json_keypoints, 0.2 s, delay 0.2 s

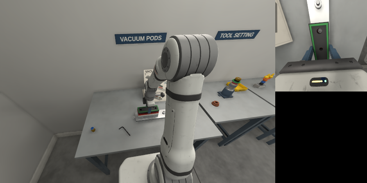R 456 -10 95, 0 0 -100, -100 1 0, 54. Base. Camera 7 138 691, 74 -11 -67, -15 -99 0
{"arm": {"points": [456.0, -10.5, 215.2, 492.8, -10.3, 95.2, 419.2, -9.9, 95.2]}, "base": [0.0, 0.0, 0.000]}

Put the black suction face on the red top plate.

{"arm": {"points": [455.9, -10.7, 205.9, 487.8, -10.5, 85.9, 424.0, -10.1, 85.9]}}
